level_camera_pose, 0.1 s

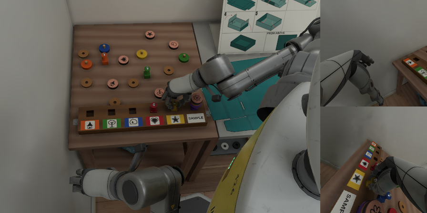R 121 890 542, -3 100 0, -100 -3 -1, 8, tips 17 39 133, 26 63 135, 7 63 135, -11 47 60. L -105 791 242, -3 94 35, 100 2 4, 104, tips 9 10 133, 25 -112 135, 6 -113 135, -11 -113 131. Base. Camera 1718, 6 86 51, 100 -7 0
R530723385497600500400497499008t500500500i500500500m500500500r500500500 L474698311497594535600502504104t500500500i500500500m500500500r500500500 B500500500

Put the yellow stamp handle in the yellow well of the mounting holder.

R530723385497600501400497499000t498512496i499495498m500493497
